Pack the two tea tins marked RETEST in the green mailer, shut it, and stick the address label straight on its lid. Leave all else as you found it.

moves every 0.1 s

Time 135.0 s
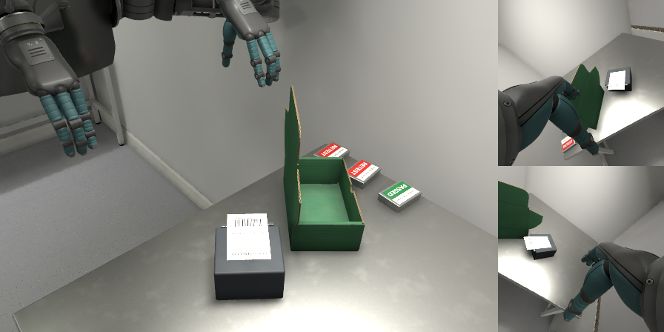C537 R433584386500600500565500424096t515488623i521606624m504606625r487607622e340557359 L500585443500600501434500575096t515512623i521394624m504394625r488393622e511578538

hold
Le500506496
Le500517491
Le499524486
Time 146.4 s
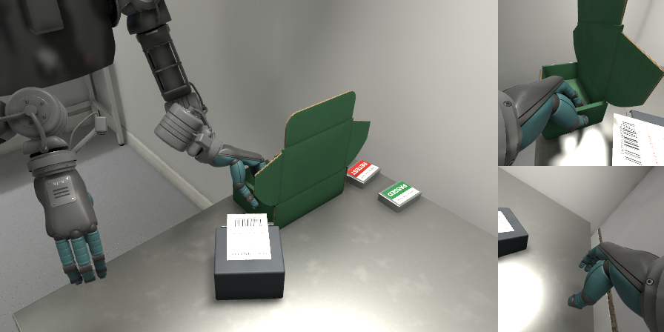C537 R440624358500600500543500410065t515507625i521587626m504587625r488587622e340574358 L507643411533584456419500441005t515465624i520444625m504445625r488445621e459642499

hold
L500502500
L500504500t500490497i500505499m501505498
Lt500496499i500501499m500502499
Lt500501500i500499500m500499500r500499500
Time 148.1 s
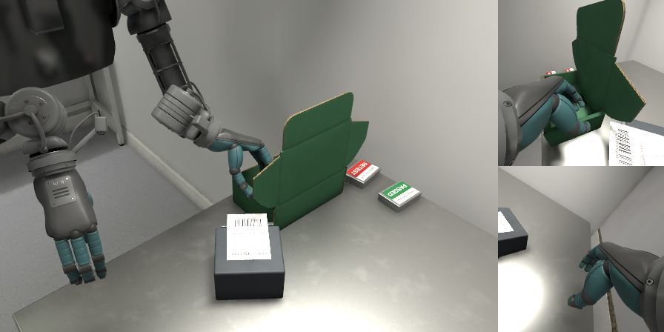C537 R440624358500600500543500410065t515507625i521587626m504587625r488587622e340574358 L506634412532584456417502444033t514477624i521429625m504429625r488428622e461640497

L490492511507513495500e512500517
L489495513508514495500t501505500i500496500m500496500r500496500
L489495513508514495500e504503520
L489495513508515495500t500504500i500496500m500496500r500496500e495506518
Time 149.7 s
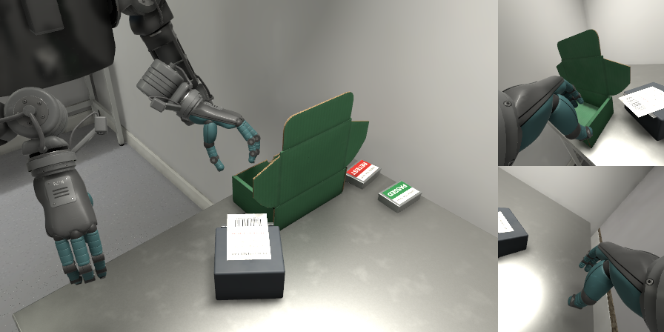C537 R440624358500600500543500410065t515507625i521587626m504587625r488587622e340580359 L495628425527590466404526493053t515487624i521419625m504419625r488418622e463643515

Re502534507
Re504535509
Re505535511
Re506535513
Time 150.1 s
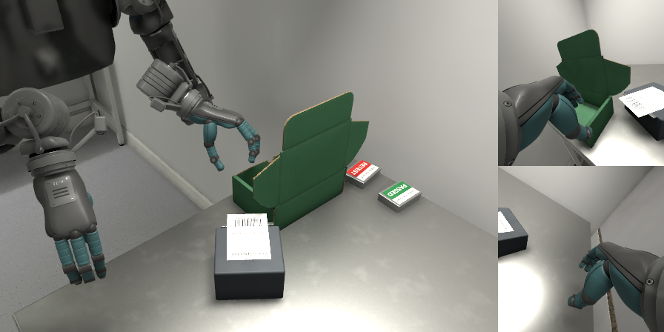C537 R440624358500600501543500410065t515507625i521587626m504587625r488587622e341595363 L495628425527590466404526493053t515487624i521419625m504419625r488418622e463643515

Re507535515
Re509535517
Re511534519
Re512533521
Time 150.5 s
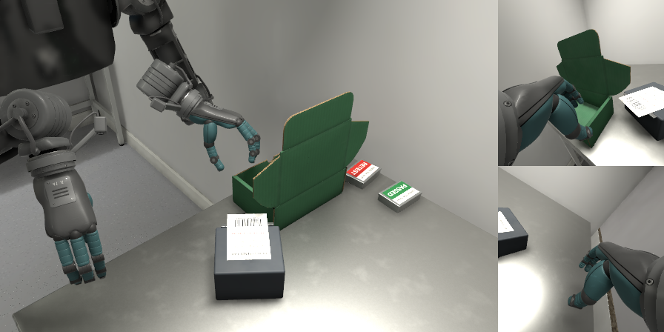C537 R440624358500600501543501410065t515507625i521587626m504587625r488587622e345609370 L495628425527590466404526493053t515487624i521419625m504419625r488418622e463643515

Re513532523
Re515530525
Re512522520
hold
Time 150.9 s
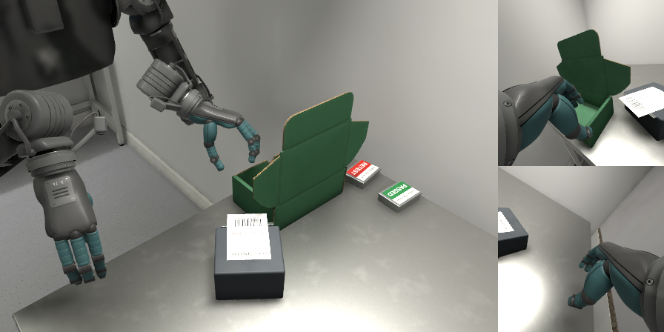C537 R440624358500600501543501410065t515507625i521587626m504587625r488587622e350621379 L495628425527590466404526493053t515487624i521419625m504419625r488418622e463643515

R500500499
hold
hold
hold
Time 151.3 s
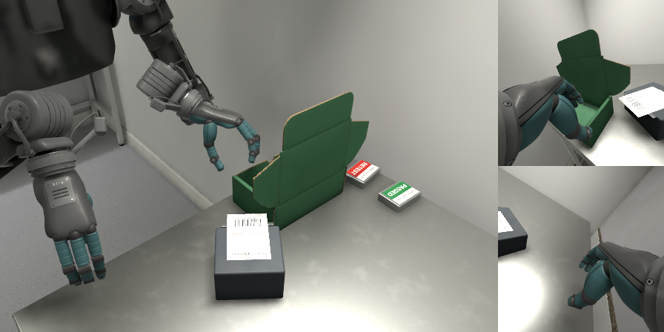C537 R440624358500600500543500410065t515507625i521587626m504587625r488587622e350621379 L495628425527590466404526493053t515487624i521419625m504419625r488418622e463643515

B500501507
B500501521
B500502539
B500504554
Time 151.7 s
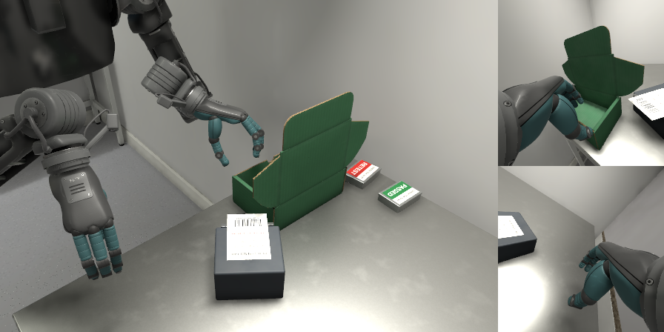C537 R445624360500600500547500412065t515507625i521587626m504587625r488587622e357621378 L497628430528590467404526489053t515487624i521419625m504419625r488418622e462643520

B500505564
B501505569
B501504568
B501504561
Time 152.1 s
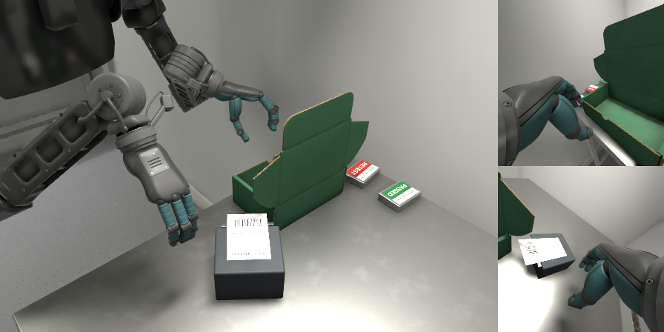C537 R472624379500600500564500423065t515507625i521587626m504587625r488587622e380621377 L509628458535590473409526469053t515487624i521419625m504419625r488418622e455643537

B501503550
B500503534
B500501517
hold
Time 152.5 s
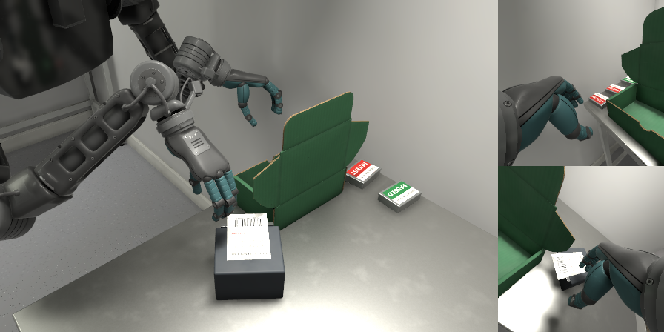C537 R484624391500600500572500431065t515507625i521587626m504587625r488587622e393621379 L512628473537590477412526460053t515487624i521419625m504419625r488418622e450643546

hold
hold
hold
hold
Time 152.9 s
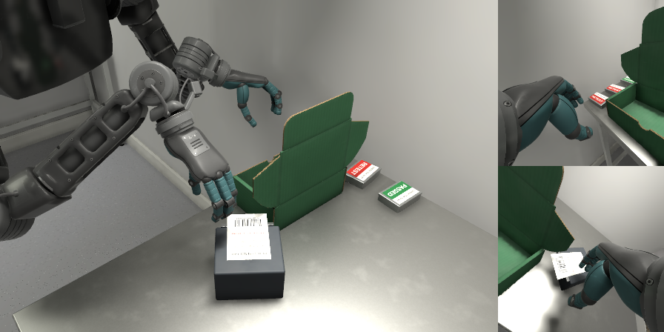C537 R484624390500600500572500431065t515507625i521587626m504587625r488587622e393621379 L512628472538590477412526460053t515487624i521419625m504419625r488418622e450643546

hold
hold
hold
L507501499501504501500t500501500i500499500m500499500r500499500
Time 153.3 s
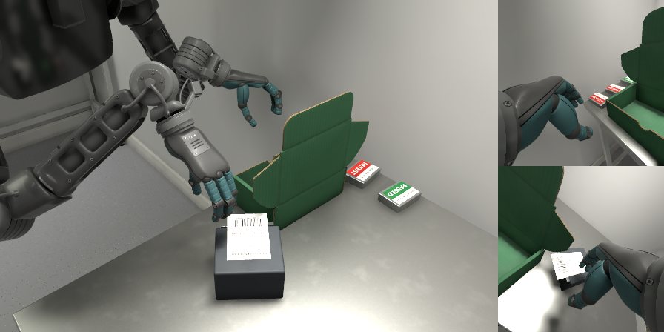C537 R484624390500600500572500431065t515507625i521587626m504587625r488587622e393621379 L512628472538590477412526460053t515487624i521419625m504419625r488418622e450643546

L516502496503508501500t500502500i500498500m500498500r500498500
L526503494505512502500
L532504493506515503500t500502500i500498500m500498500r500498500
L535505493506517503500t500502500
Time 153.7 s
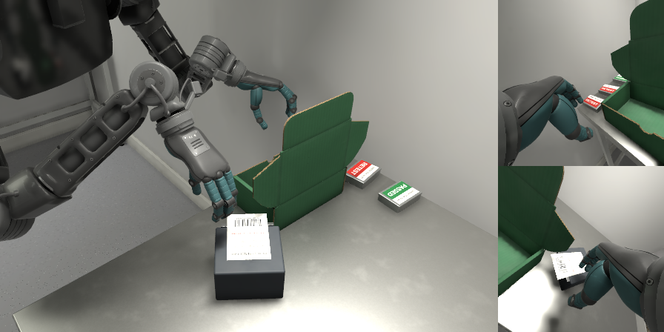C537 R484624390500600500572500431065t515507625i521587626m504587625r488587622e393621379 L519629470532592478407526473057t515489624i521418625m504417625r488417622e455641547

L535505492506518502500t500502500i500498500m500498500r500498500e522487508
L534505492506517502500t500502500
L534505491506517503500t500502500i500497500m500498500r500498500
L533506490506517503500
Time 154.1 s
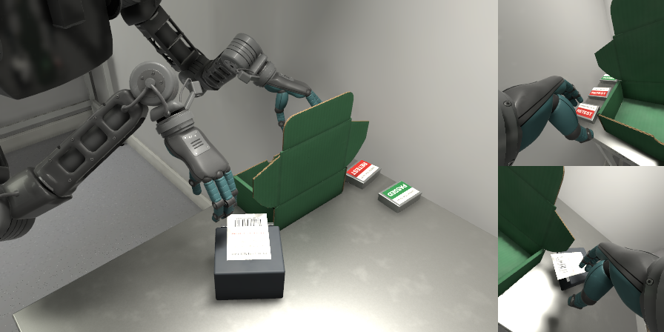C537 R484624390500600500572500431065t515507625i521587626m504587625r488587622e393621379 L534632467523595480403523499061t515491624i521415625m503415625r488415622e465635549

L532506489506517503500t500502500i500498500m501498500r500498500
L531507488506516502500
L530507487506516502500t500502500i500498500m500498500r500498500
L529508486506516502500t500502500
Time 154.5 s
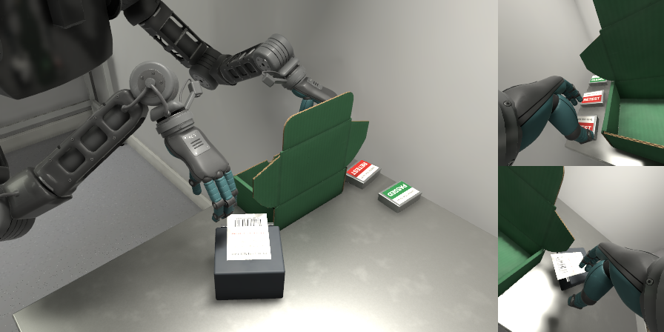C537 R484624390500600500572500431065t515507625i521587626m504587625r488587622e393621379 L548635462513598485405516527066t515493624i521413625m504413625r488412622e473629546

L528508486505515503500t500502500i500498500m500498500r500498500
L527508485505515503500t500502500
L528507485505515502500t500502500i500498500m500498500r500498500
L528508485506516502500
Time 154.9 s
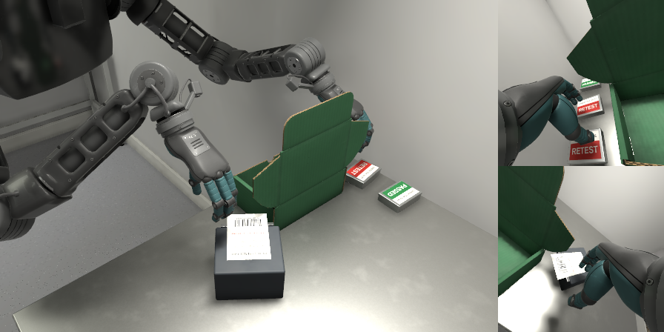C537 R484624390500600500572500431065t515507625i521587626m504587625r488587622e393621379 L558638457506599490412510547069t515495624i521411625m504411625r487411622e481621539

L528508485506516502500t500502500i500498500m500498500r500498500
L528508485506515502500
L526508487505514502500
L516505492503509501500
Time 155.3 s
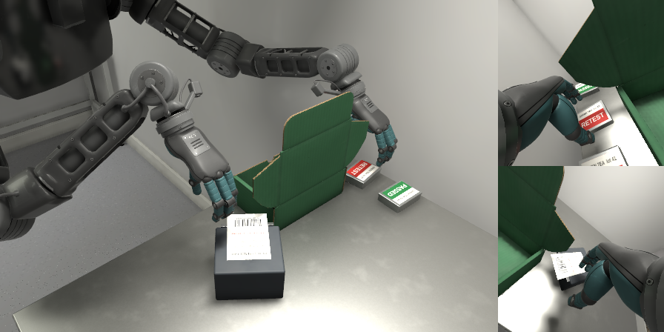C537 R484624390500600500572500431065t515507625i521587626m504587625r488587622e393621379 L571642451500600499426501568073t515497624i521409625m504409625r487409622e488610528

hold
L500502501
hold
L500502500
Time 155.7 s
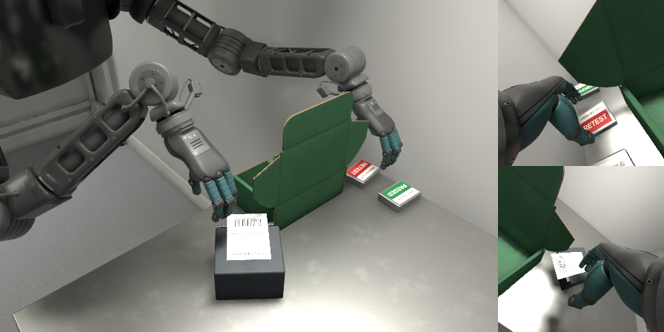C537 R484624390500600500572500431065t515507625i521587626m504587625r488587622e393621379 L573643450500600500428500570073t515497624i521409625m504409625r487409622e489608526

L497512498
L495523497
L494525496
L495519497
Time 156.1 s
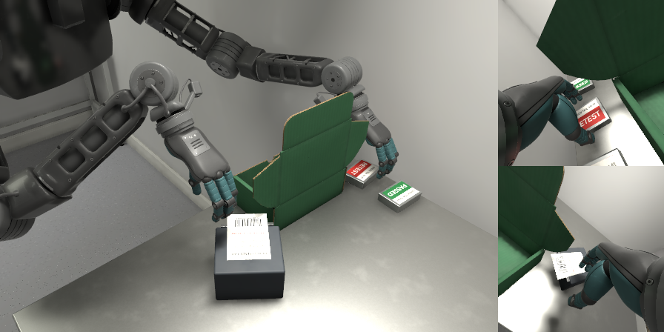C537 R484624390500600500572500431065t515507625i521587626m504587625r488587622e393621379 L571650449500600500428500570073t515497624i521409625m504409625r487409622e487611526

L497512498
L499507499
L499504500
hold
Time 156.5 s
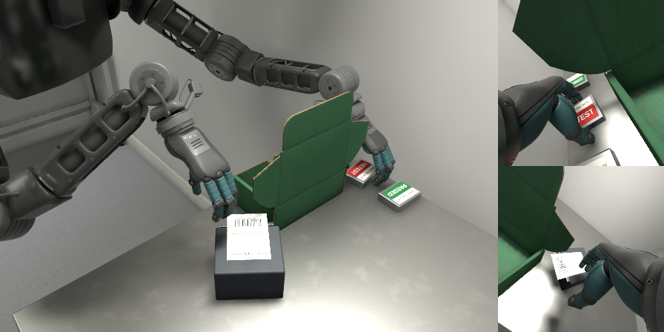C537 R484624390500600500572500431065t515507625i521587626m504587625r488587622e393621379 L570654448500600500428500570073t515497624i521409625m504409625r487409622e486613525

L500500500
Lt500494500i500507500m500506500r500506500
Lt500488500i500513500m500512500r500512500
L500501500t500488500i500512500m500512500r500512500
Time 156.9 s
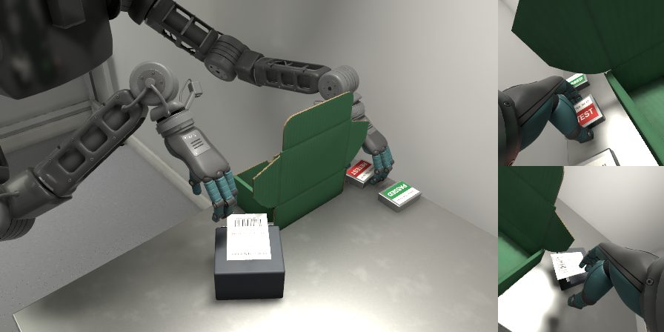C537 R484624390500600500572500431065t515507625i521587626m504587625r488587622e393621379 L570654448500600500428500570061t515492624i521416625m504415625r487415622e486613525

Lt500497500i500502500m500501500r500506500
Lt501492500i500503500m500499500r500503500
Lt501485499i500507500m500501500
Lt501483498i500508499m500504499
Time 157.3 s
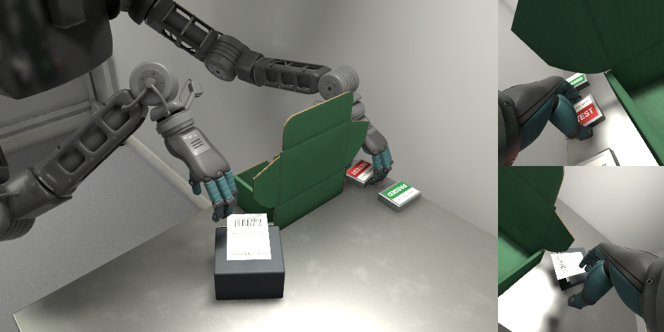C537 R484624390500600500572500431065t515507625i521587626m504587625r488587622e393621379 L570654448500600500428500570053t515487625i521419625m504419625r487420622e486613525

Lt501482497i500511499m500506499r500503500
hold
Lt500483498i500512499r500504499
Li500511499
L500499500
L501490503
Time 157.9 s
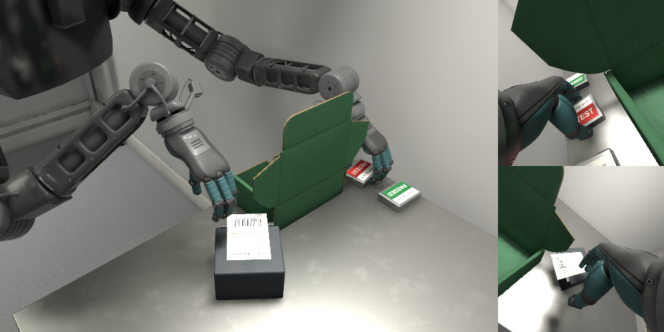C537 R484624390500600500572500431065t515507625i521587626m504587625r488587622e393621379 L570654448500600500428500570052t516487625i521420625m504420625r487421621e486613525

L501479507
L498469513500501500500
L491464518
L484462521500502500500
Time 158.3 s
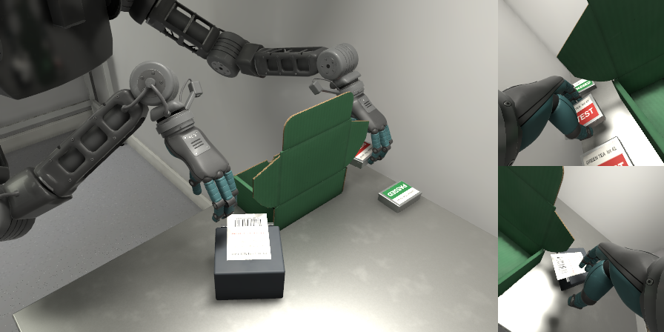C537 R484624390500600500572500431065t515507625i521587626m504587625r488587622e393621379 L568641454501600500429501570052t516487625i521420625m504420625r487421621e488612531

L479462520500502500500
L475468511500503501500
L470477500e499501513
L465487487500502501500t499482498r501503500
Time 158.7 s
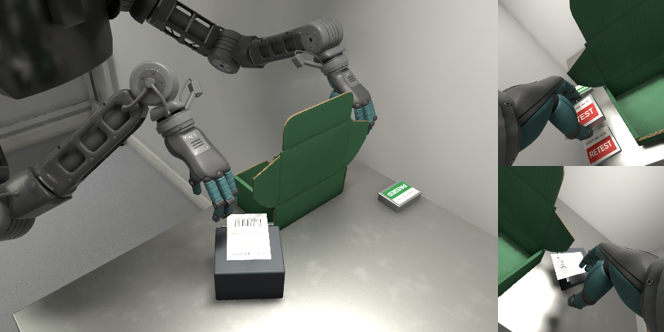C537 R484624390500600500572500431065t515507625i521587626m504587625r488587622e393621379 L559629458500600499431501572052t516487625i521420625m504420625r487421621e487613539

L461496478501502500500
L459501471501503500500
L458502468500503500500
L458503468
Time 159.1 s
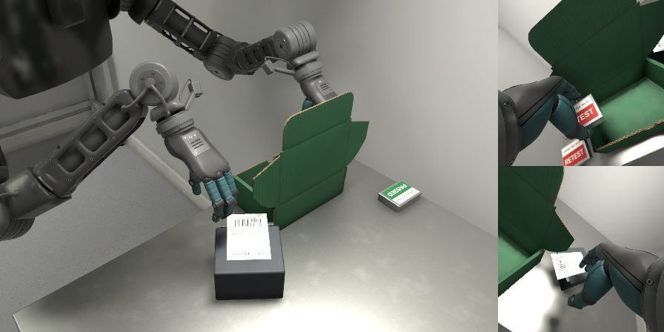C537 R484624390500600500572500431065t515507625i521587626m504587625r488587622e393621379 L540629445501600500434500575052t515487625i521420625m504420625r488420621e484617536

L458503469500502501500
L459503468500503501500
L459503468
L458503468500502500500
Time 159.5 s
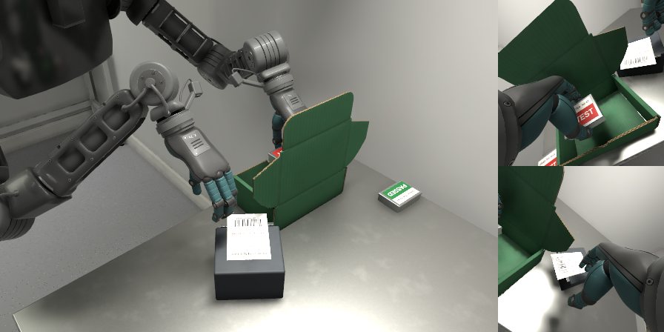C537 R484624390500600500572500431065t515507625i521587626m504587625r488587622e393621379 L522630432500600500436500577052t515487625i521420625m504420625r488420622e481620529

L461503471500502500500
L475501482
L491500493
hold
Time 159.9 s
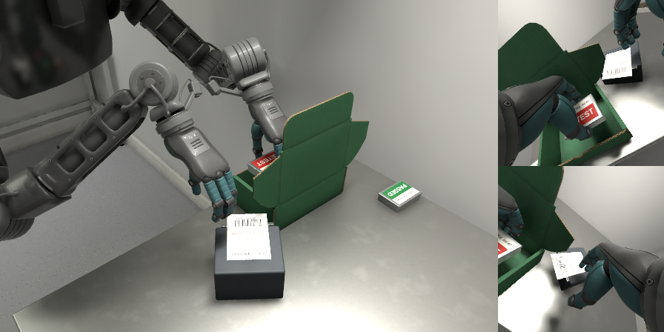C537 R484624390500600500572500431065t515507625i521587626m504587625r488587622e393621379 L513631425500600500437500578052t515487625i521420625m504420625r488420622e478622523

hold
L503515498500501500500
L505530496
L504537497500501500500
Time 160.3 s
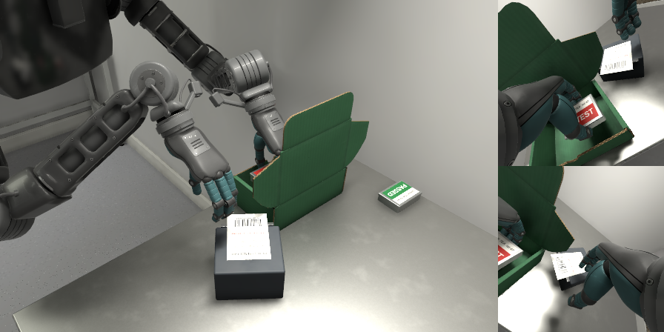C537 R484624390500600500572500431065t515507625i521587626m504587625r488587622e393621379 L514637425500600501438500578052t515487625i521420625m504420625r488420622e477624524

L503535498
L502532499t501481497m500504500r500503500
L501527499
L500519499
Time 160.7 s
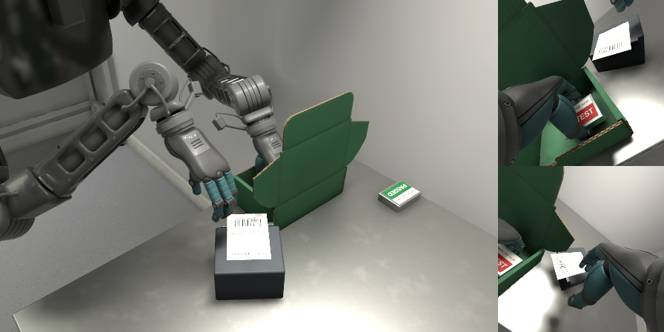C537 R484624390500600500572500431065t515507625i521587626m504587625r488587622e393621379 L515652424500600500438500579052t515487625i521420625m504420625r488420622e474627526

L500512500t500486498i499508499m500503499r500503500
Lt500496500i500503500m500501500r500501500
Lt500501500i500499500m500499500r500499500
Lt500503500i500497500m500497500r500496500
L500500500t500504500i500495500m500495500r500494500
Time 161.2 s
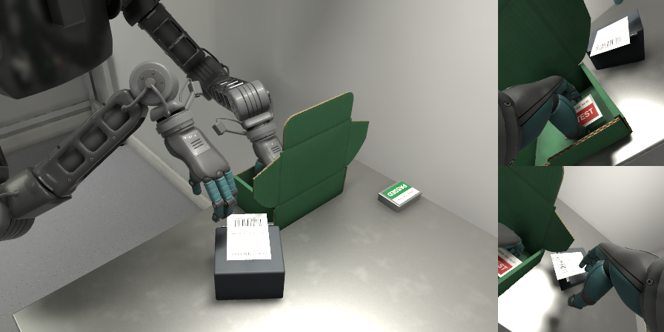C537 R484624390500600500572500431065t515507625i521587626m504587625r488587622e393621379 L515653424500600500438500579055t515489625i521419626m504419625r488419622e473628526

Lt500505500i500494500m500495500r500494500
Lt500503500i500496500
L500498500
L500490500
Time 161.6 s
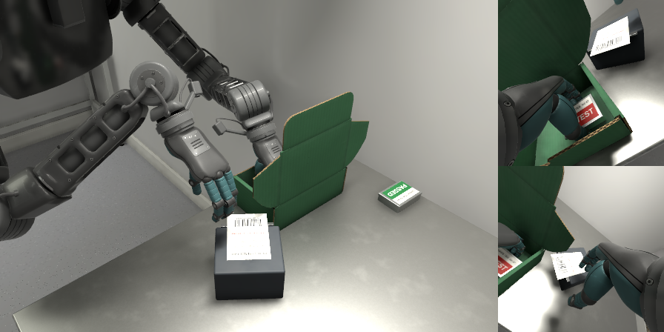C537 R484624390500600500572500431065t515507625i521587626m504587625r488587622e393621379 L515653424500600500438500579065t515494625i521413626m504414625r488413622e473628526

L500480501
L502468502
L504462506m500499500r500499500
L512465516500499500500
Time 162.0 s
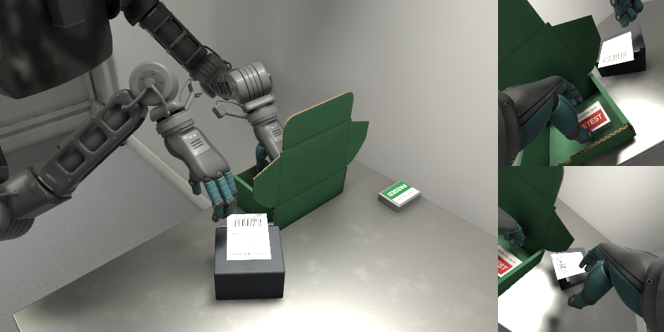C537 R484624390500600500572500431065t515507625i521587626m504587625r488587622e393621379 L516644425500600500438500579065t515494625i521413626m504413625r488413622e476625525

L520472527500498500500t500501500i500499500m500498500r500499500
L526479537500498500500r500499500
L529483541500497500500t500502500i500498500r500498500
L531489541501497500500m500499500
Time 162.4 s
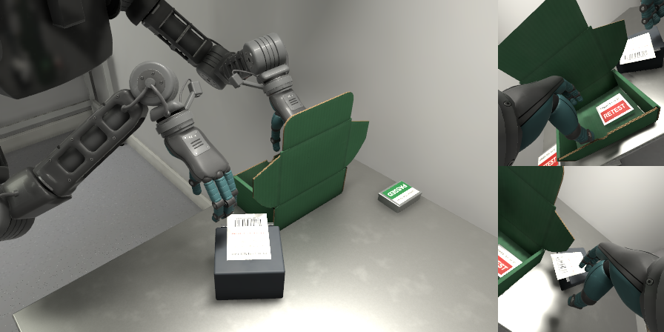C537 R484624390500600500572500431065t515507625i521587626m504587625r488587622e393621379 L524632437501600500436501577067t515494625i521412626m504412625r487411622e480622534

L532494539501497500500i500498500m500499500
L533501536500497500500t500501500m500499500
L533508534500497500500t500502500m500498500r500499500
L532517531500497501500i500499500
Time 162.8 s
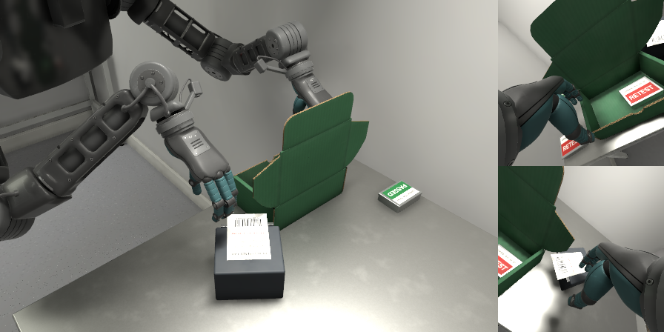C537 R484624390500600500572500431065t515507625i521587626m504587625r488587622e393621379 L540631455500600500433500574071t515496625i521410626m504410625r487410622e482620543

L533522529500497500500i500498500r500498500
L533526527500497500500m500499500
L532526525500497500500
L520518516500498500500
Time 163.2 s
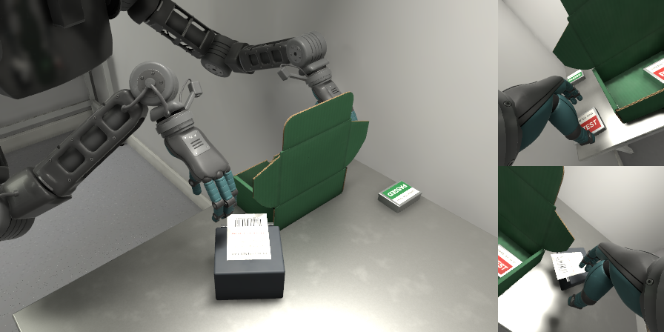C537 R484624390500600500572500431065t515507625i521587626m504587625r488587622e393621379 L553641466499600500429500571074t515497625i521409626m504409625r487408622e481620549

hold
hold
hold
hold
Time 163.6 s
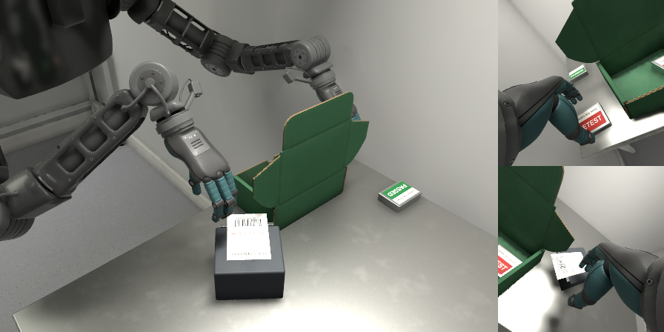C537 R484624390500600500572500431065t515507625i521587626m504587625r488587622e393621379 L555643468500600500429500570074t515497625i521408626m504409625r487408622e481620550

L500500500
L500507499
L500519499e497503503
L500525499
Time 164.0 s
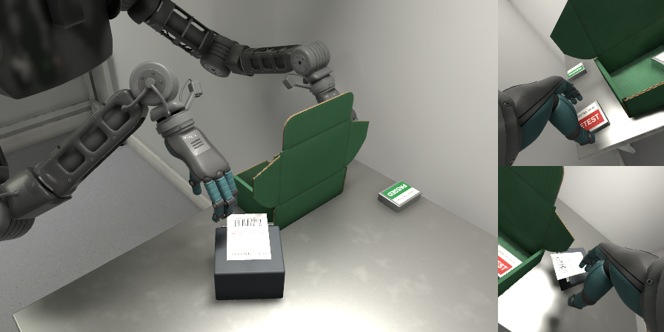C537 R484624390500600500572500431065t515507625i521587626m504587625r488587622e393621379 L555646467500600500429500570074t515497625i521408626m504409625r487408622e480621550

L500522500500499500500
L500515500
L500509500
L500505500
